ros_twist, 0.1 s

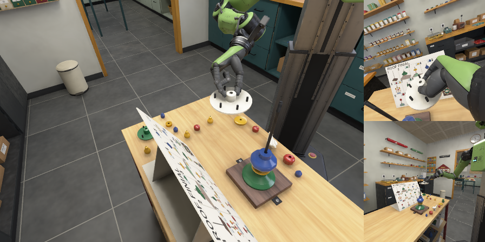R 491 -334 1069, 71 33 -62, 45 -89 3, 9, tips 17 29 124, 15 63 125, 7 45 63, -10 43 55. Camera 975 -286 1403, -68 -28 -67, -31 95 -8

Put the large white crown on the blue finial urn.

twist: {linear: {x: 0.044, y: 0.131, z: 0.187}, angular: {x: -0.04, y: -0.03, z: -0.13}}
gripper: {position: 0.000}
thumb: {thumb_x: 0.000, thumb_y: 0.000, thumb_z: 0.000}
index: {index_x: 0.000, index_y: 0.000, index_z: 0.000}
middle: {middle_x: 0.000, middle_y: 0.000, middle_z: 0.000}
ring: {ring_x: 0.000, ring_y: 0.000, ring_z: 0.000}
